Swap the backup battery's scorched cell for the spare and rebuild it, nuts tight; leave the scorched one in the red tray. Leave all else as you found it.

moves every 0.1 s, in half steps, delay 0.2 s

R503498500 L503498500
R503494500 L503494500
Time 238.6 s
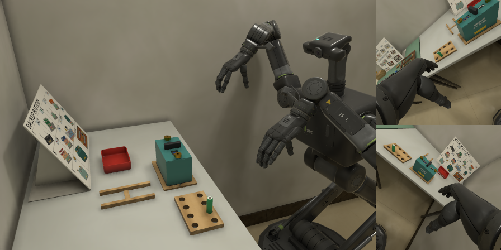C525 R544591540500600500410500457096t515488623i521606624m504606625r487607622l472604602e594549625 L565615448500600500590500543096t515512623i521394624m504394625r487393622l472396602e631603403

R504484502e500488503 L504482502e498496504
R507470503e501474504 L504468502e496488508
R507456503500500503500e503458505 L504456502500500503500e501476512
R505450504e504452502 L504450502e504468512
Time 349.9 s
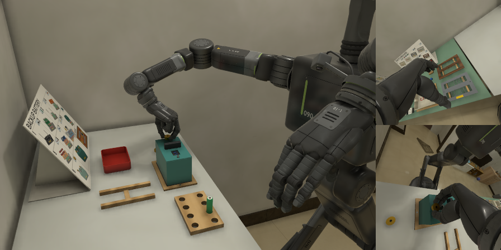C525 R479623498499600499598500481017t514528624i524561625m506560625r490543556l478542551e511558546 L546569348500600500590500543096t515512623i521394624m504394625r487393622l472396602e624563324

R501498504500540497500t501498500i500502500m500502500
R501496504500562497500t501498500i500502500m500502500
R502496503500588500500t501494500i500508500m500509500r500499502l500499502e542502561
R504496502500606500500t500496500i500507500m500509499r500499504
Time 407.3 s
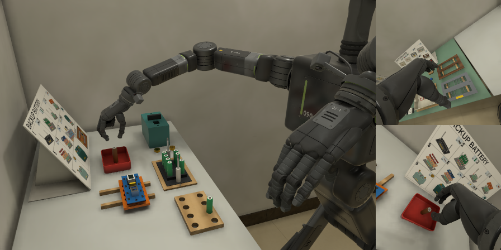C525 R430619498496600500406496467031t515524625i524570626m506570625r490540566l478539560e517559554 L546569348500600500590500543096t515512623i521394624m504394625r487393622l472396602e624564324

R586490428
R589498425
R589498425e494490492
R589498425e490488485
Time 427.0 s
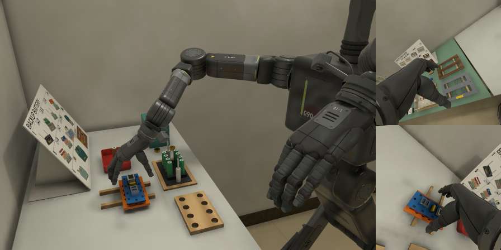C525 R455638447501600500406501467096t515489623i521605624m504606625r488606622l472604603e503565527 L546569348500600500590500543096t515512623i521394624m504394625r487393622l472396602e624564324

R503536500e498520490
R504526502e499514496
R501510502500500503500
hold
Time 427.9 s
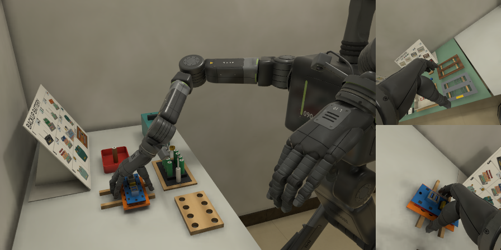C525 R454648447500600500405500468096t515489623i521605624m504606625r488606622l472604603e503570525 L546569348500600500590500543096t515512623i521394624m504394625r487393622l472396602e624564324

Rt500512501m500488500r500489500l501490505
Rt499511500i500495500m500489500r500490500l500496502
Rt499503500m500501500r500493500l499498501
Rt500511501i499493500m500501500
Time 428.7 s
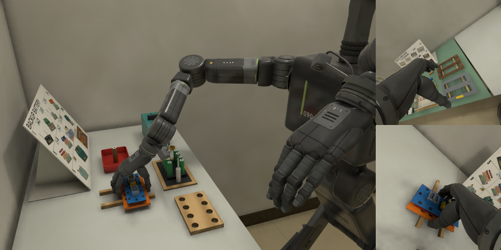C525 R455648447500600500405500468075t515502625i521591625m504592625r487592622l472591609e503570525 L546569348500600500590500543096t515512623i521394624m504394625r487393622l472396602e624564324

R501464502
R501458502r500496500
R502450499
R503442500
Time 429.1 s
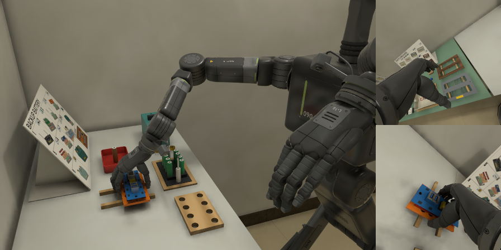C525 R454643448500600500405500468075t516502625i521591625m504592625r487592622l473588609e503567526 L546569348500600500590500543096t515512623i521394624m504394625r487393622l472396602e624564324

R505432507e504466512
R509424516e507458524
R519426531
R532438549
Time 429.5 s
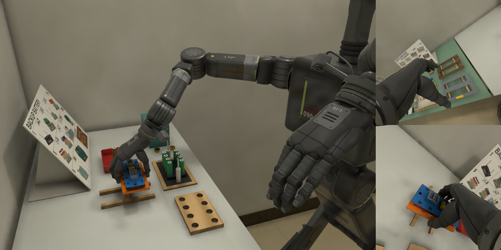C525 R455630449500600500405500468075t516502625i521591625m504592626r487592622l473588610e504561530 L546569348500600500590500543096t515512623i521394624m504394625r487393622l472396602e624564324

R542462563
R546480573
R547492574
R545498571500498497500
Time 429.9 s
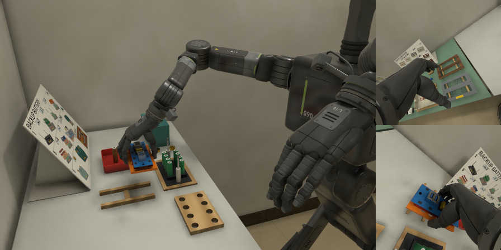C525 R462621460499600500405499468075t516502625i521591625m504592626r487592622l473588610e510558543 L546569348500600500590500543096t515512623i521394624m504394625r487393622l472396602e624564324

R539500563
R535500554
R529498541t499526499r501496500e531500537
R521498530
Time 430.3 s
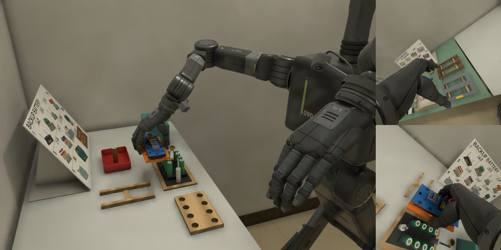C525 R471622474500600500406500467075t516502625i521591625m504592626r487592622l473588610e518560556 L546569348500600500590500543096t515512623i521394624m504394625r487393622l472396602e624564324

R513498518
R507498510
hold
hold
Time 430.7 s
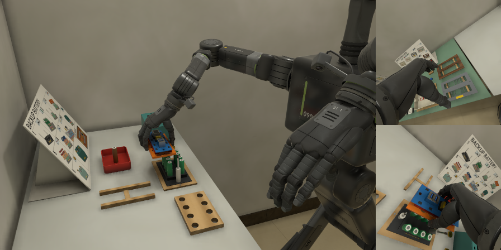C525 R473622478500600500406500467075t515502625i521591625m504592626r488592622l473588610e522560561 L546569348500600500590500543096t515512623i521394624m504394625r487393622l472396602e624564324

hold
R502496499
hold
hold
hold
Rt501526499r500496500
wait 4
R518498505
R534498510500500503500
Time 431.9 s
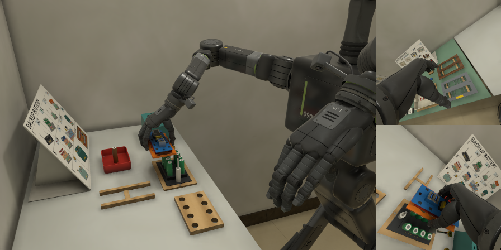C525 R473622478501600500406501467075t515502625i521591625m504592626r488592622l473588610e522560561 L546569348500600500590500543096t515512623i521394624m504394625r487393622l472396602e624564324

R547498516
R547498516
R538502512
R525504507500502500500
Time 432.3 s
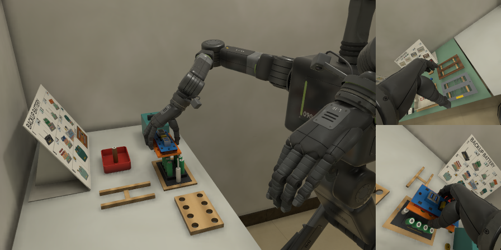C525 R480622480499600500406499467075t515502625i521591625m504592626r488592622l473588610e526562565 L546569348500600500590500543096t515512623i521394624m504394625r487393622l472396602e624564324

R512502504
hold
hold
hold
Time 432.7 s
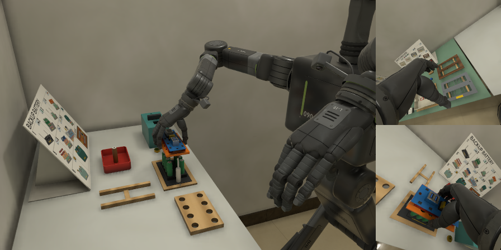C525 R484623482499600500405499468075t515502625i521591625m504592626r488592622l473588610e527562566 L546569348500600500590500543096t515512623i521394624m504394625r487393622l472396602e624564324

R502498499
hold
R502502499
R500506500
R500510500
R503510500
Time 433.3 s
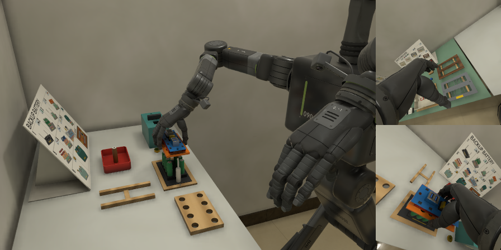C525 R484624482499600500405499468075t515502625i521591625m504592626r488592622l473588610e527562566 L546569348500600500590500543096t515512623i521394624m504394625r487393622l472396602e624564324

R503510500
R500510500
R500510500
R502508499
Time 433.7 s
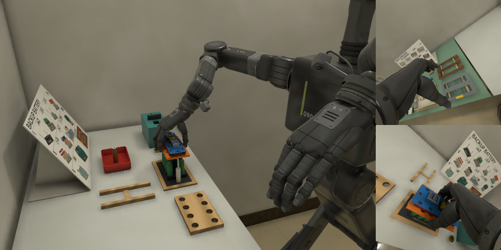C525 R484626482499600500405499468075t515502625i521591625m504592626r488592622l473588610e527563566 L546569348500600500590500543096t515512623i521394624m504394625r487393622l472396602e624564324

R500510500
R500510500
R500510500
R502508499
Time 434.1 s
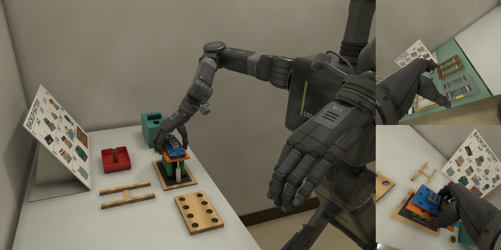C525 R484629482499600500405499468075t515501625i521591625m504592626r488592622l473588610e526564565 L546569348500600500590500543096t515512623i521394624m504394625r487393622l472396602e624564324

R500508500
R501510502
R501510502
R500510500
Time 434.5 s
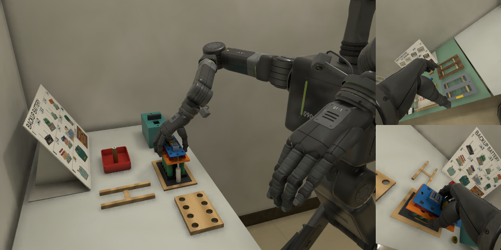C525 R484631482499600500405499468075t515502625i521591625m504592626r488592622l473588610e526564565 L546569348500600500590500543096t515512623i521394624m504394625r487393622l472396602e624564324

R500510500
R502510499e496496498
R502510499t502526499
R500508500
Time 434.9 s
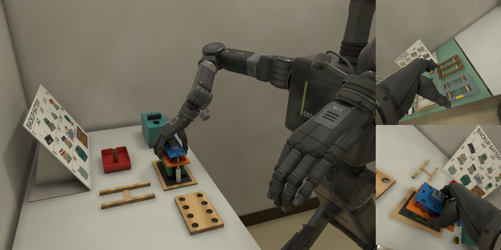C525 R484633482499600500405499468075t515502625i521591625m504592626r488592622l473588610e525565565 L546569348500600500590500543096t515512623i521394624m504394625r487393622l472396602e624564324

R501510502
R501508502
R500510500
R502508499
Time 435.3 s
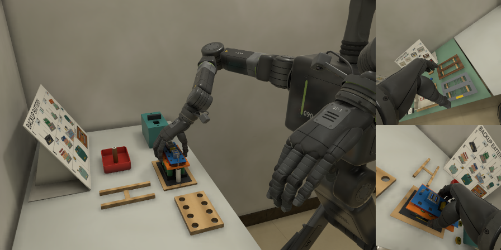C525 R484636482499600500405499468075t516501625i521591625m504592626r488591622l473588610e525565564 L546569348500600500590500543096t515512623i521394624m504394625r487393622l472396602e624564324

R502504499
hold
hold
R500498500
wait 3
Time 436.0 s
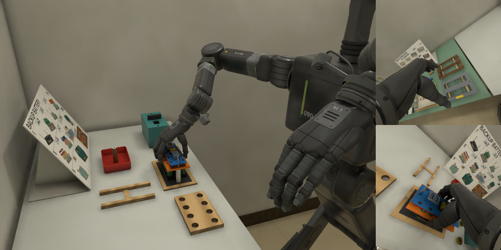C525 R484637482499600500405499468075t516501625i521590625m504591626r488591622l473588610e525565564 L546569348500600500590500543096t515512623i521394624m504394625r487393622l472396602e624564324

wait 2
R500498500
hold
Rt500519500i500488500m500497499r500497500
R500502500t500505500i500497500m500499500r500499500
Rt500499500i500501500m500501500r500501500l500501500
R503502500t500499500i500502500m500502500r500502500l500502499
R503502500t500499500i500502500m500502500r500503500
Rt500499500i500502500m500503500r500503500l500504499
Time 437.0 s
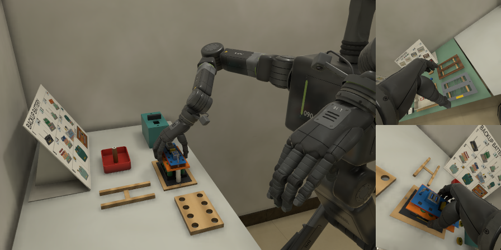C525 R484637482499600500405499468079t516499624i521592625m504593625r488592622l473588610e525565564 L546569348500600500590500543096t515512623i521394624m504394625r487393622l472396602e624564324

Rt500494500i500508500m500507500r500508500l499510496
Rt500490499i500512499m500512500r500511500l499515494
Rr500510500
Rl499509495
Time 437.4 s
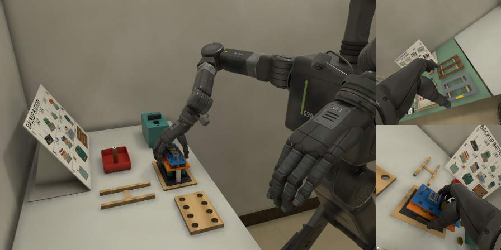C525 R484637482499600500405499468094t516493624i521601625m504601626r487601622l473595607e525565564 L546569348500600500590500543096t515512623i521394624m504394625r487393622l472396602e624564324

Ri500501500l499505497
Rt500499500
hold
hold
hold
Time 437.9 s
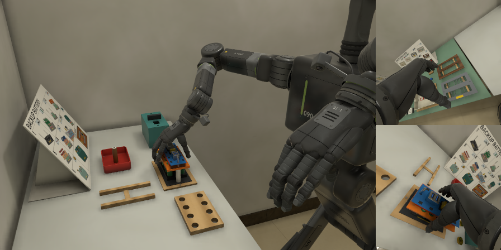C525 R485637482499600500405499468096t516488623i521606624m504606625r487607622l473601604e525565564 L546569348500600500590500543096t515512623i521394624m504394625r487393622l472396602e624564324

R500498500
R500494500
R500478500
R500458500
R500432500
R500416507
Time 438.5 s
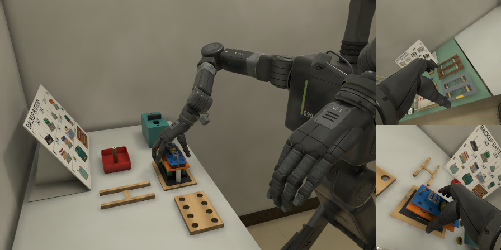C525 R484635482499600500405499468096t516488623i521606624m504606625r487607622l473601604e525564565 L546569348500600500590500543096t515512623i521394624m504394625r487393622l472396602e624564324

R493418529
R483434553
R473462580
R467488596
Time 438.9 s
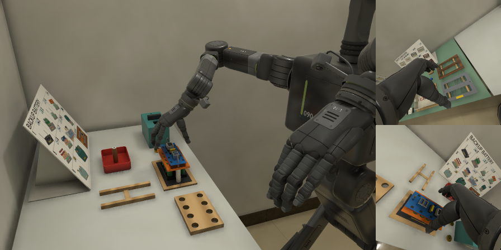C525 R483619485499600500405499468096t516488623i521606624m504606625r487607622l473601604e532563570 L546569348500600500590500543096t515512623i521394624m504394625r487393622l472396602e624564324

R466502602
R466504602
R466502602
R466502602500498500500e552518522
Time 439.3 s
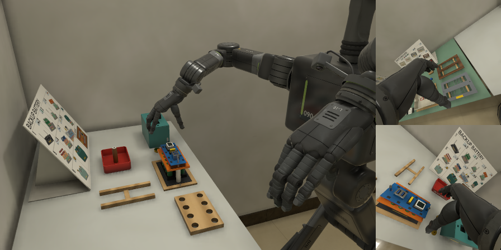C525 R477617504499600500405499468096t516488623i521606624m504606625r487607622l473601604e546566579 L546569348500600500590500543096t515512623i521394624m504394625r487393622l472396602e624564324

R467502599e542516515
R467502599e531516510
R467502596e526508509
R470504589e515508504
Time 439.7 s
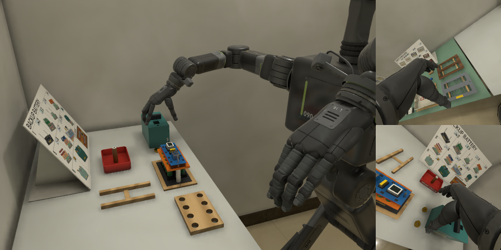C525 R470617525500600499406499467096t516488623i521606624m504606625r487607622l473601604e555570583 L546569348500600500590500543096t515512623i521394624m504394625r487393622l472396602e624564324

R473502580
R479500564
R483500546
R488498532
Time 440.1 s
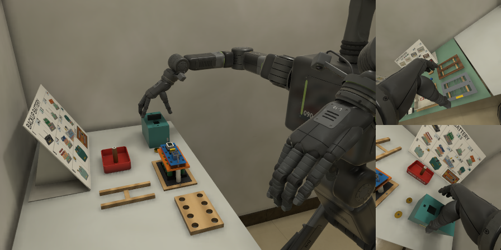C525 R463618543500600499406499467096t516488623i521606624m504606625r487607622l473601604e557571584 L546569349500600500590500543096t515512623i521394624m504394625r487393622l472396602e624564324

R494498516502500499500
hold
hold
hold
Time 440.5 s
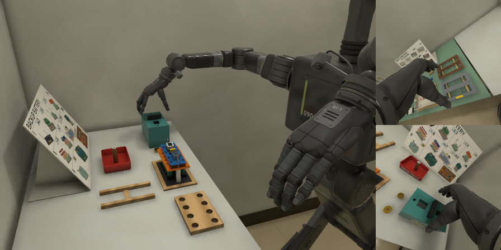C525 R461619549500600499406500467096t516488623i521606624m504606625r487607622l473601604e557570584 L546569349500600500590500543096t515512623i521394624m504394625r487393622l472396602e624564324

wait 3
R499498496
R498498494
hold
R500498497
